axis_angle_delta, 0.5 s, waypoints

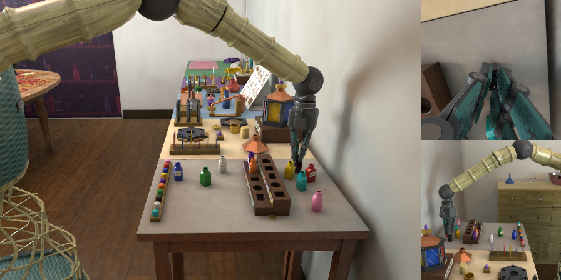R 984 -154 72, 0 0 -100, 69 -72 0, 10. Camera 431 -911 494, 29 87 -39, 95 -32 0

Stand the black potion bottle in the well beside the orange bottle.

position: -0.3 0.0 4.1; rotation: -0.04 0.00 1.00 11.7; gripper: 0.0
